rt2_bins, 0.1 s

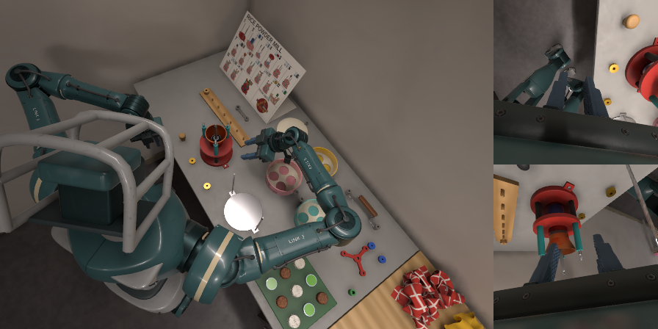R 448 -105 187, -19 68 -71, -96 -27 0, 52. L 301 202 181, 0 0 -100, 71 -70 0, 25. Base. Camera 9 -249 1020, 42 13 -90, 46 -88 9

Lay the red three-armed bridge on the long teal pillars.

0 126 116 129 125 127 128 195 128 128 128 128 128 128 197 128 128 128
